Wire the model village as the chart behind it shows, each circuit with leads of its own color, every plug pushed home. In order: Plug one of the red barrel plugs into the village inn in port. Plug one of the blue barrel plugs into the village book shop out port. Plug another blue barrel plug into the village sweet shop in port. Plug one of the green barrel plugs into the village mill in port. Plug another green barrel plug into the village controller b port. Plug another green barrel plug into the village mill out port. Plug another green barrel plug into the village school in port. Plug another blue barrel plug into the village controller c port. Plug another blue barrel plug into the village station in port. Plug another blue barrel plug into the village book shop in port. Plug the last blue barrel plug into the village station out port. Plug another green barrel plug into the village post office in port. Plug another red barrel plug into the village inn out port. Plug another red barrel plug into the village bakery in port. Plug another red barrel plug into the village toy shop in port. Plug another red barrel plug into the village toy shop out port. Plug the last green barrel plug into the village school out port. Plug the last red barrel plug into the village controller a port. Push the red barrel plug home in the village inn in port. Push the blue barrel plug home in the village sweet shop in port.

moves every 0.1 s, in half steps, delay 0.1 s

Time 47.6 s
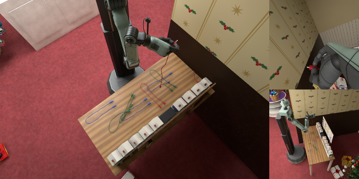C567 R550697407577546544550498414000t520543629i525569632m508554576r487551567e484762420

R516402490527520477500
R516402488529520477500
R518402490531520474500
R518408490532520472500
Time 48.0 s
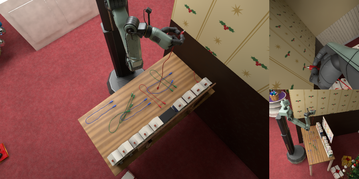C567 R554674404589523538537510408000t520543629i525569632m508554576r487551567e491749408

R515420492529520475500
R509440496522514480500
R505462497515508486500
R503482497506504492500
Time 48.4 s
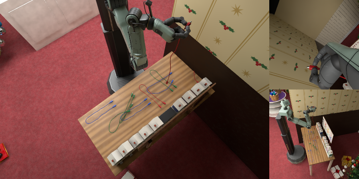C567 R557657402595501530529523407000t520543629i525569632m508554576r487551567e498739404

Rt504517491i503482488
hold
hold
hold
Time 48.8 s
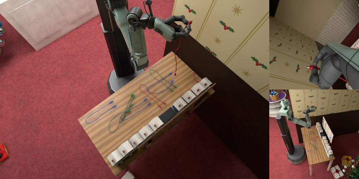C567 R558656402596498529528524407000t520543629i525569631m508554576r487551567e499738404

hold
R498506500e500506500
R498518500e500518500
R500530500e500530500
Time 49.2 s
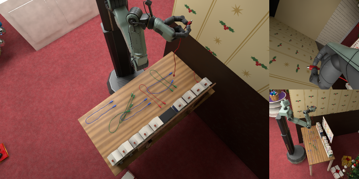C567 R558657402596498529528524407000t520543629i525569631m508554576r487551567e499739404

R502538500e500540502
R500548500e497550507
R500548500e497550505
R500542500e500542500
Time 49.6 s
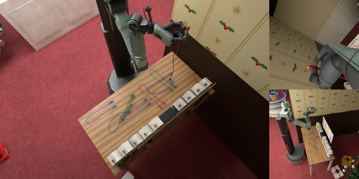C567 R558666402596498529528524407000t520543629i525569631m508554576r487551567e498748405

R500540500e500540500
R500538500e500538500
R500538500e500538500
R500536500e500536498
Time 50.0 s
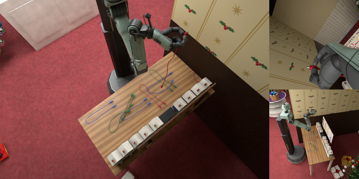C567 R558675402596498529528524407000t520543629i525569631m508554576r487551567e498757405

R500538500e500538498
R500540500e500538498
R500542500e500540500
R500540500e500540500
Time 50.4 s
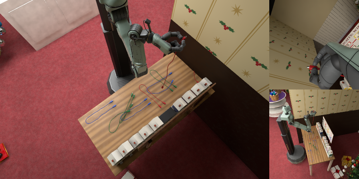C567 R558684402596498529528524407000t520543629i525569631m508554576r487551567e498766405

R500538500e500538498
R498538500e500538498
R498538500e500538498
R500532500e503532495
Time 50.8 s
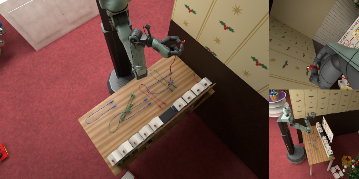C567 R558693402596498529528524407000t520543629i525569631m508554576r487551567e498775405

R500520500e504518493
R500508500e503506495
hold
hold
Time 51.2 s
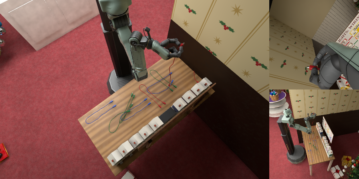C567 R558697402596498529528524407000t520543629i525569631m508554576r487551567e499780403

R508498498502502500500
R519496495505504497500
R535492494511506495500
R550490492515510492500
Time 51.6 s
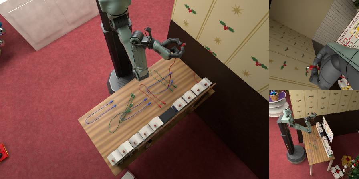C567 R560696401596496527527526407000t520543629i525569631m508554576r487551567e501779405

R560488500520514489500
R564490510526518488500
R564492520529520485500
R563496532531522482500
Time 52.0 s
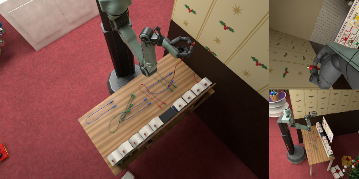C567 R574693401598484515520540410000t520543629i525569631m508554576r487551567e515779413

R554500545531524482500
R543506553531522484500
R531510563529520485500
R522514569527520485500
